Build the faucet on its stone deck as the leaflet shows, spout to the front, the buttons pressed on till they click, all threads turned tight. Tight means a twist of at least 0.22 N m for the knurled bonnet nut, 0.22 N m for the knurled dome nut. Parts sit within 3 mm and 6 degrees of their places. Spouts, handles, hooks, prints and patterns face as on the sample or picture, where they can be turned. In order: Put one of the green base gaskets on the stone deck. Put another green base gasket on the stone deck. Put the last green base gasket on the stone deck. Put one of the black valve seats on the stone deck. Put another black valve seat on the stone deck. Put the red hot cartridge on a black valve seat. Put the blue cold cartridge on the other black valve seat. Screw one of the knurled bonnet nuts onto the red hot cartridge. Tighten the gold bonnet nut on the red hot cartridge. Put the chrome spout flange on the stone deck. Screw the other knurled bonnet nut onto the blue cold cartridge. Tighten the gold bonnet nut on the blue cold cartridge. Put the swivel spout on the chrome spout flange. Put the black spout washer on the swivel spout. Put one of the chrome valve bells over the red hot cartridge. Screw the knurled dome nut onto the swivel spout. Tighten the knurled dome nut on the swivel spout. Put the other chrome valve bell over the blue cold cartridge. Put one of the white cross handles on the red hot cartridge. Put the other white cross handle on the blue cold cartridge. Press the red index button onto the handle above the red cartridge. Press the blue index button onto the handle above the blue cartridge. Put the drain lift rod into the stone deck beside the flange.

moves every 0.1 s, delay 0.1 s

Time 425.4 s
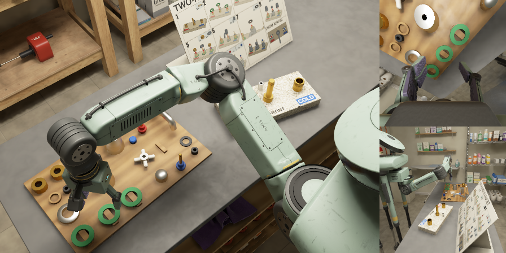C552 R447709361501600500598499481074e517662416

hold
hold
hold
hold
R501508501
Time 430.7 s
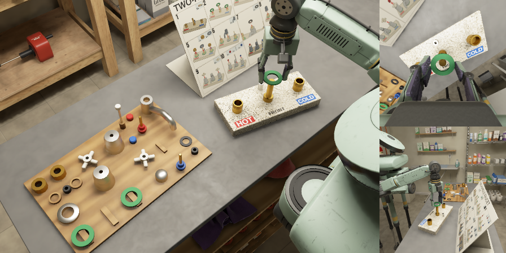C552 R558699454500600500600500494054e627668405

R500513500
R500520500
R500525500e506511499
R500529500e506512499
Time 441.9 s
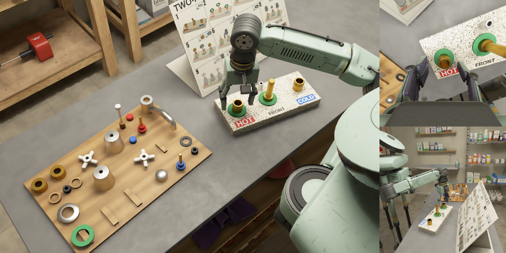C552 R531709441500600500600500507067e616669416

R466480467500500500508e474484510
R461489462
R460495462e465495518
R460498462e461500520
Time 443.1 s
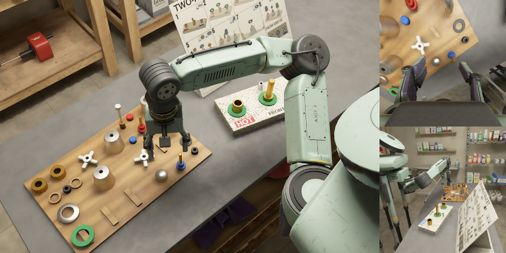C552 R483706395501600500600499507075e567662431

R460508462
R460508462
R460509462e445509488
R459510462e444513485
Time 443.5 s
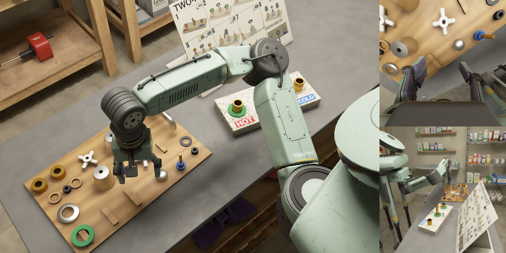C552 R466709378501600500600499507075e543663429

R460511463
R460510462
R460511463
R462512465e460503472
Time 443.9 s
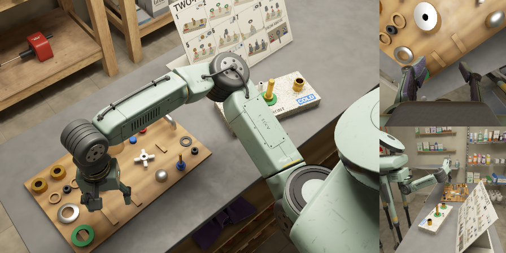C552 R449714362501600500600499507075e520667420

R463513466e464503471
R472511474
R481509484
R490505494
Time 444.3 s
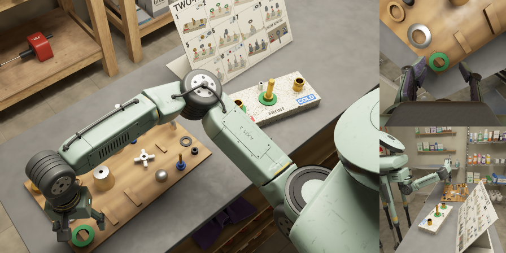C552 R435719349501600500600499507075e503669407

hold
R500500500
hold
hold
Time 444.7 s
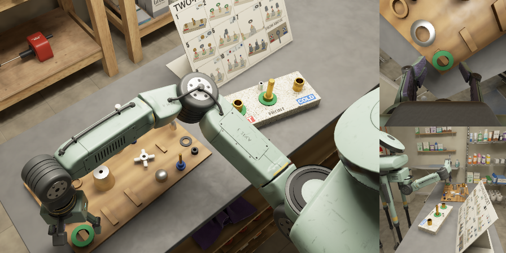C552 R434720348500600500600500507075e502669406

R500505500
R501510500
R501512500
R500511500500500500475
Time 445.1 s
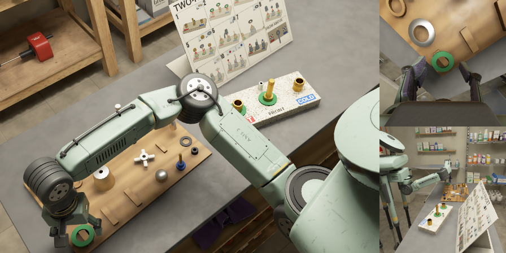C552 R434722348500600500600500507075e502670407

R500507500
R500504500
hold
hold
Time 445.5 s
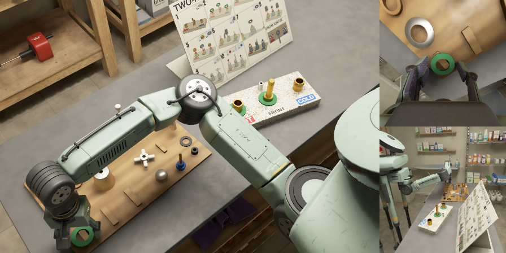C552 R434725348500600500600500507060e502672408

hold
hold
R503490502
R508480505500500500494e508488502
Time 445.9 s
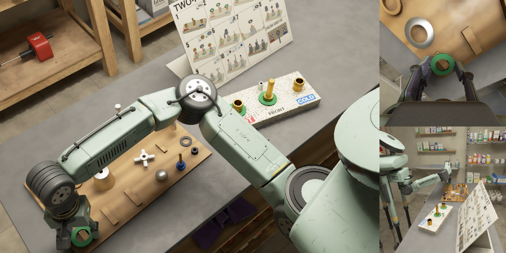C552 R435724348500600500600500507054e502671408

R520475512e519484511
R532475520500499500500e529486520
R541478525e537489526
R544483527500499499500e540493526
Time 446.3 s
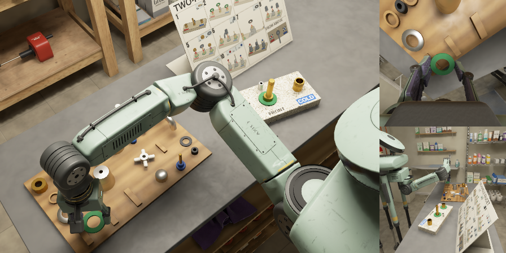C552 R447713356499600500600501508053e514666415

R546486529e544496526
R547489529500499499500e545500525
R547491530e547503524
R546492530500498499500e548505521
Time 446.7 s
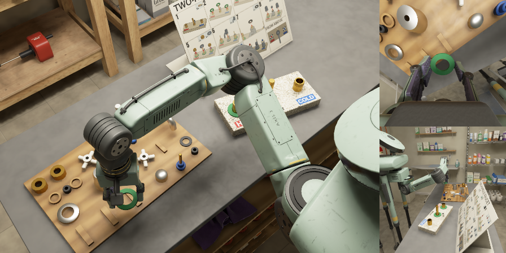C552 R464709366499600500600501509053e529665424

R547493530e549507518
R547495530e550510516
R547495531500499499500e551514514
R547496531e553513509
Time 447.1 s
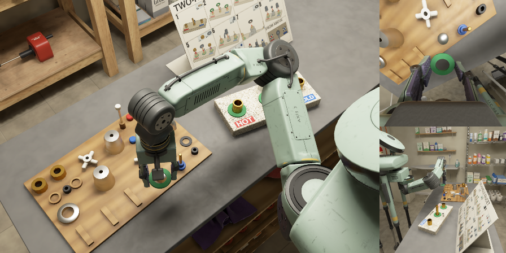C552 R486706381499600500599501511053e556669434

R547496532500499499500e563504502
R547496532500499498500e568495493
R547497532500499499500e568498489
R547498532500499499500e567502485
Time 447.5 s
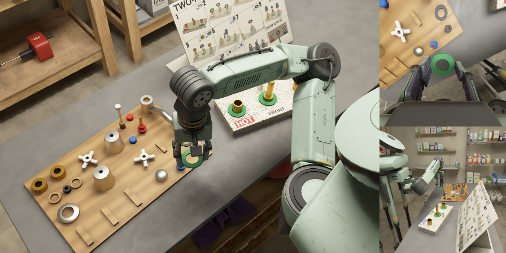C552 R506704394499600500599501512053e584670432

R547498532500498499500e568497476
R546498533e565497470
R546498532e559499467
R545499533500499499500e553500465
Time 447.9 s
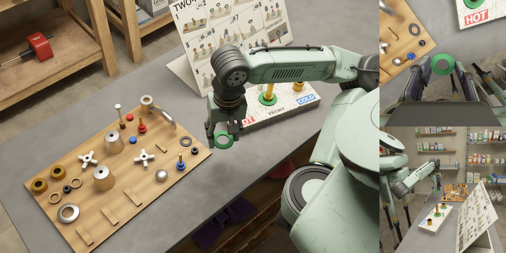C552 R526703407500600500599500514053e611671421

R545500534e547501464
R545501534500499500500e542500461
R545501534501499500500e537498460
R544500534501499499500e529497464
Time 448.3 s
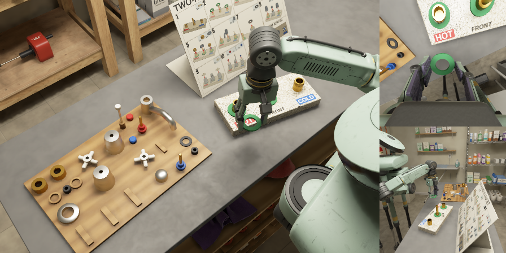C552 R543704420499600499599501516053e626671409

R543501535501499499500e522494467
R544502537e518500474
R543503537500499500500e514500478
R540504537e509498483
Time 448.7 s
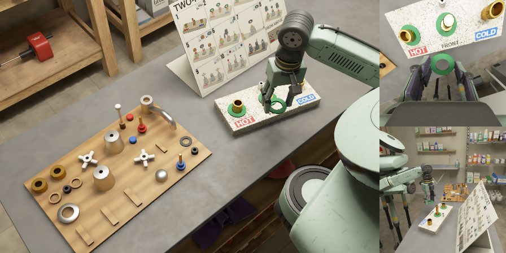C552 R564704437499600499598501517053e638671393

R539504539501499499500e506501491
R538506541e503508500
R531509543501499499500e499508507
R524510543501498499500e494495507
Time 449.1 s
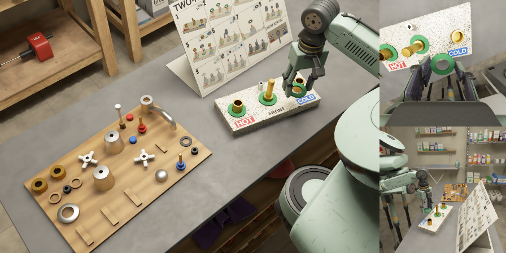C552 R578706451499600499598501518053e639672391

R511509534e491491509
R501507525e491496512
R496505514e495501509
hold
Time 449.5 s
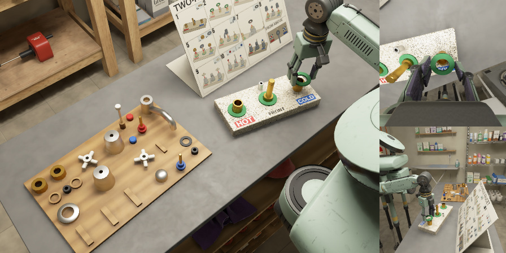C552 R582710464500600500598500520053e636671395

hold
hold
R499505501
R499510501
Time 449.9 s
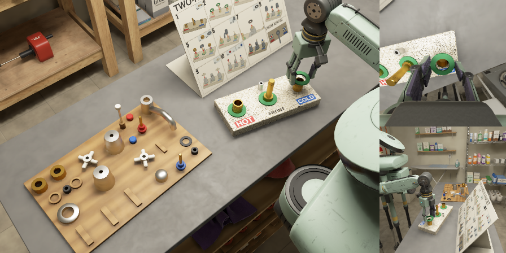C552 R582710465500600500598500520053e636671396

R499514500
R500515500
R500514500
R500514500
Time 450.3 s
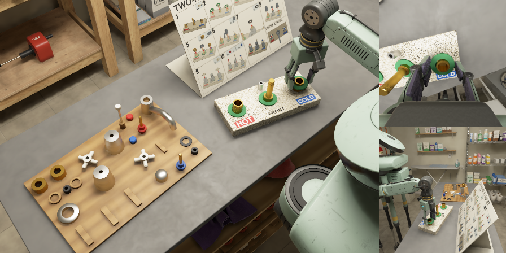C552 R582716465500600500598500520053e637674396

R500512500e502504499
R500510500e502502498
R500506500
hold
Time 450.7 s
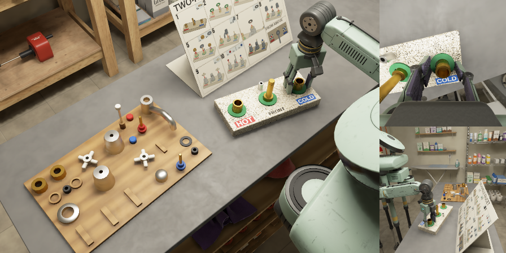C552 R582721465500600500598500520053e638676396

hold
R500501500500500500513
hold
hold
hold
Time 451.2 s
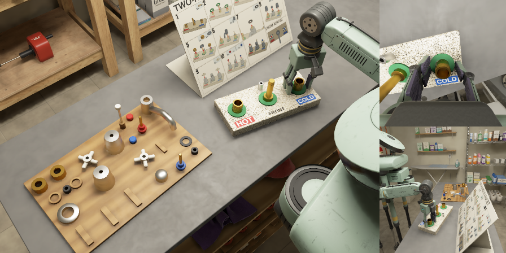C552 R582721465500600500598500520059e638676396

hold
hold
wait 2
R503494496
R504487490
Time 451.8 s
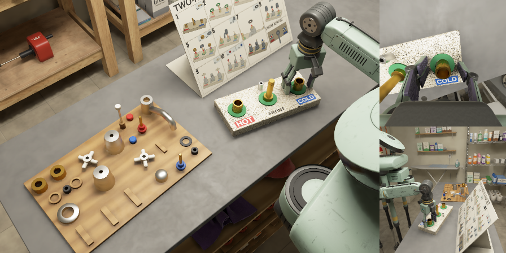C552 R582721465500600500598500520067e638676396

R504480479500498500500
R500476469500496500500
R489477461499495500500e506487480
R476481459499494500470e501486487
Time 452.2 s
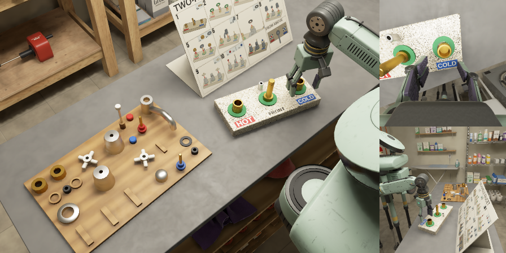C552 R582712455500600501597500523067e640674390

R466487461499494500500e497487495
R460492465499494500500e494492505
R455496468499494500500e490496516
R454499471499494501500e487495520
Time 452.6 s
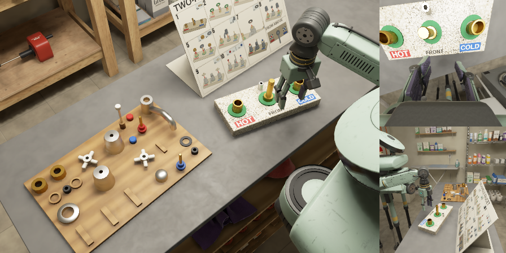C552 R568707439501600501595499532051e639668387

R452501473499494501500e483497527
R452503475500494501500
R450505476500494501500e473501536
R450505477499494500500e469503540
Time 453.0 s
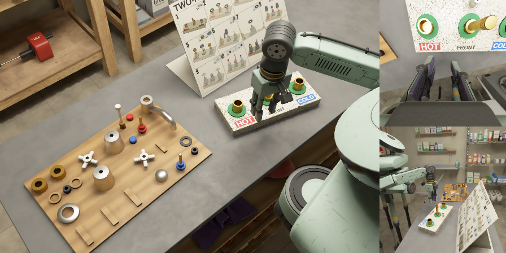C552 R548708428500600501592499540037e633666397

R450506479499494500500
R450507479500494501500
R451508480500494501500e458502535
R451509481499494501500e453504535
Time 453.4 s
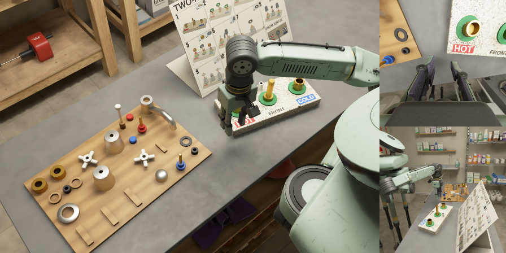C552 R527711419501600501588499548037e617664413

R451511483499494501500e452501529
R455511484500495501500e452508527
R466510488500497501500e462513522
R476509493500498501500e475507513
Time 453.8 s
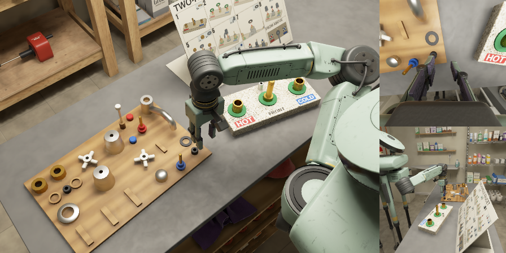C552 R507715411501600500584500555037e597666426

R488506497
R497502499
hold
hold
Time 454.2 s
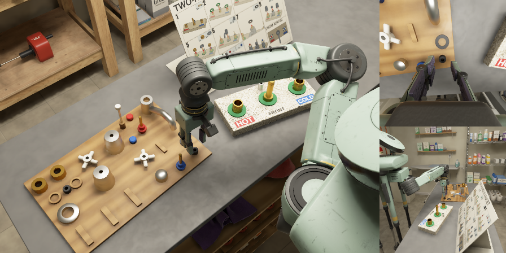C552 R503717410500600500583500556037e590668429

hold
hold
R499509500
R499517500
R499519500
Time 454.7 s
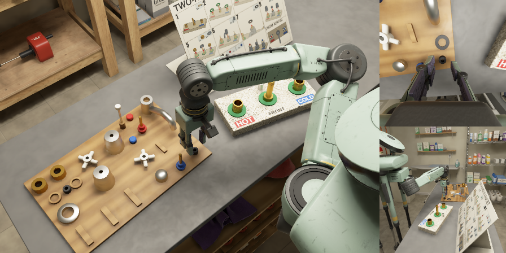C552 R503720410500600500583500556037e590668430

R500515500500500500476
R500509500
R500504500
hold
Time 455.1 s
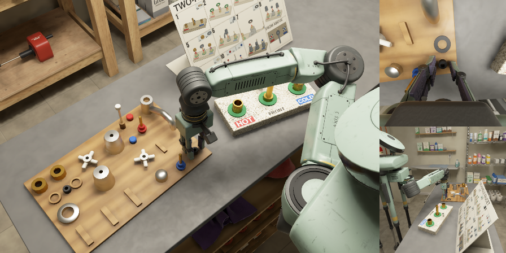C552 R502725410500600500583500556028e590671431

hold
hold
R502491502
R506481506500500500492
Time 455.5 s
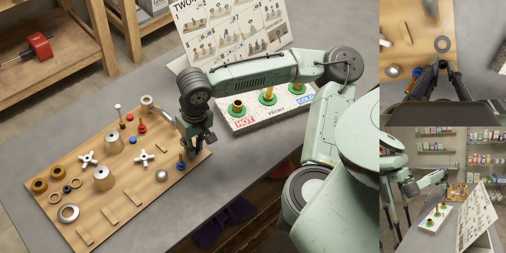C552 R503724410500600500583500556018e590671431

R514474516e517493491
R523473525
R530475532
R533479535
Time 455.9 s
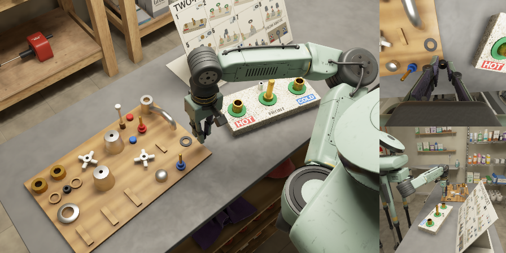C552 R510714418500600500583501556018e597670428

R535483537e528505488
R535486537e527502486
R535490537e526493481
R533495535e523494482
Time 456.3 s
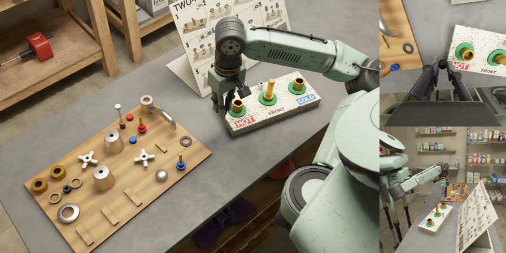C552 R524707433499600499583501556018e609672423

R525502527e516500489
R515507517e510506496
R507507508
hold
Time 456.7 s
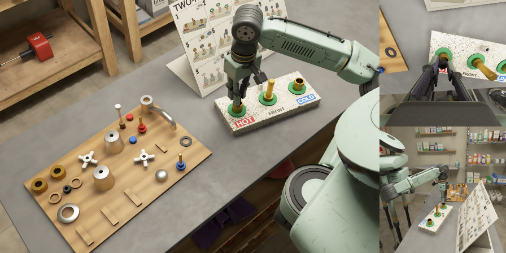C552 R534708443500600499583500555018e617673418

hold
hold
R499505500
R499511500
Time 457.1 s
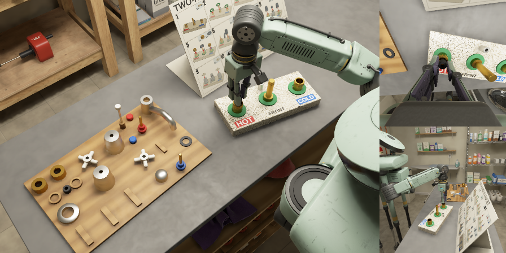C552 R534708443500600500583500556018e617673417

R499513500
R500512500
R500508500
hold
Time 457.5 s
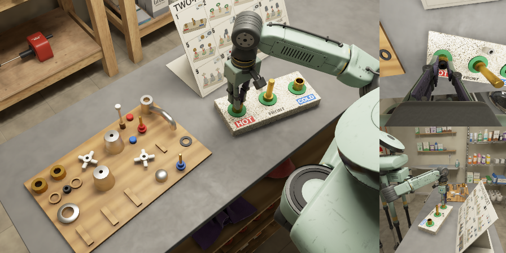C552 R534713443500600500583500556018e617675418

R499503500
R499501500
hold
hold
R499500500500500500513
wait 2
